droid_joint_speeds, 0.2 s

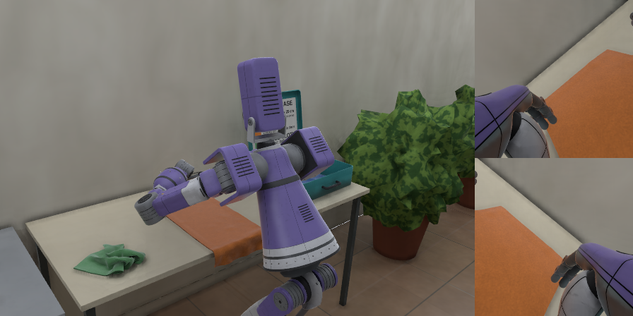R joints 72 41 -54 115 33 -81 50, 528 -123 96, 1 0 -100, 99 13 1, 64, tips 15 7 124, 20 86 126, 4 86 125, -12 87 121. L joints 77 42 -60 114 34 -78 53, 530 113 96, 1 -1 -100, -99 15 -2, 64, tips 15 -7 124, 21 -86 125, 4 -87 125, -13 -87 122. Torso joints 427. Base. Camera -963 1001 922, 73 -60 -33, -63 -78 3

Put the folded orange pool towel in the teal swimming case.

[0.03, -0.22, 0.01, -0.26, -0.28, -0.22, 0.35, 0.33, 0.000, 0.000, 0.000, 0.000, 0.000, 0.000, 0.000, 0.000, 0.000, 0.000, 0.000, 0.000, 0.05, -0.29, 0.00, -0.30, -0.28, -0.33, 0.38, 0.33, 0.000, 0.000, 0.000, 0.000, 0.000, 0.000, 0.000, 0.000, 0.000, 0.000, 0.000, 0.000, 0.000, 0.000, 0.000, 0.00]
